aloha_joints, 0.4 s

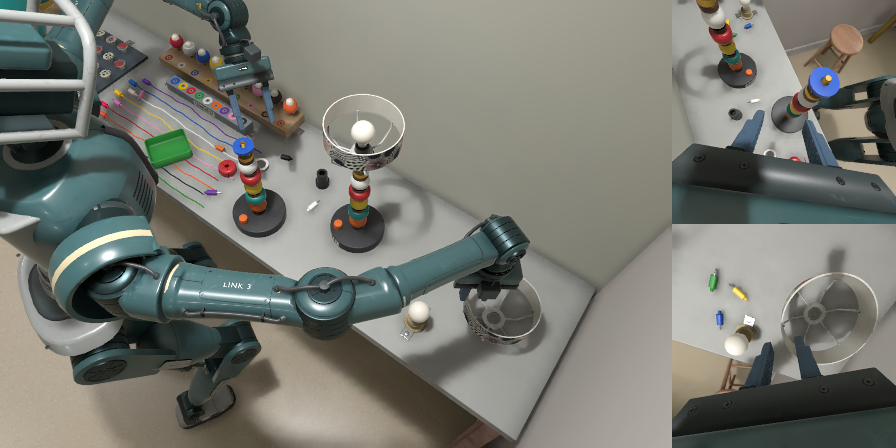R joints 93 43 -98 37 -84 88 -63, 588 -475 128, 0 0 -100, 84 -54 0, 30. L joints 111 43 -101 109 -50 60 -45, 396 43 246, -13 -59 -80, -98 21 1, 54. Torso joints 322. Base. Camera 159 -678 1026, 27 45 -85, 86 -52 -1
[1.931, 0.754, -1.768, 1.908, -0.867, 1.048, -0.783, 0.49, 1.615, 0.744, -1.707, 0.645, -1.467, 1.530, -1.103, 0.27, 0.322, 0.000, 0.000, 0.000]

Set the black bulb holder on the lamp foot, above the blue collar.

[1.957, 0.534, -1.965, 1.807, -1.085, 0.934, -0.483, 0.49, 1.616, 0.744, -1.707, 0.644, -1.467, 1.531, -1.104, 0.27, 0.322, 0.000, 0.000, 0.000]
